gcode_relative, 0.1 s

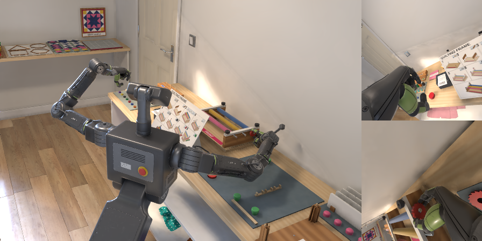R 704 -351 889, 58 81 0, 43 -31 -85, 39, tips 15 19 124, 24 73 125, 6 73 125, -10 43 56, -22 42 51. L 441 359 1136, 40 -12 -91, -88 24 -42, 16, tips 17 -26 107, 17 -69 108, 6 -44 74, -10 -40 66, -22 -39 60. Base. Camera -1182 -676 1857, 83 35 -44, 41 -91 6

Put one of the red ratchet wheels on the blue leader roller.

T1 G91 G1 X1.9 Y1.7 Z0.1 A0.0 B0.0 C0.0 S24.3
